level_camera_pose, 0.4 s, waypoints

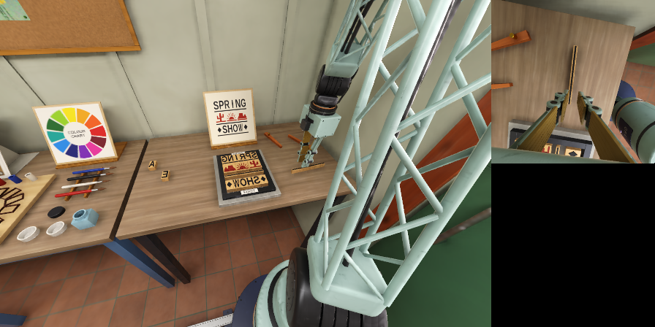R 265 502 562, -3 100 0, 26 0 -97, 24. Base. Head -29 43. Camera 584, 0 68 73, 100 0 0
R566626390497600500526500403024 B500500500 E500500

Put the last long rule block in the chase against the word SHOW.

R582628397500600500527500404024 E501500
